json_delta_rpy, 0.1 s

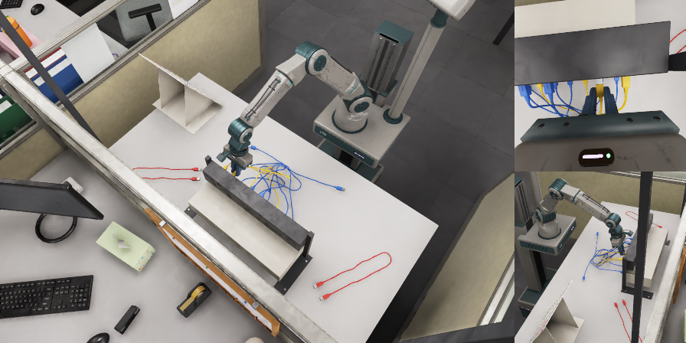R 648 -182 199, 25 0 -97, -1 -100 0, 13. Base. Camera 1088 348 1431, -35 -33 -88, -63 77 -4

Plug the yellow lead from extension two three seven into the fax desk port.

{"arm": {"position": {"x": 1.6, "y": -0.6, "z": 0.0}, "grip": 0.00}}
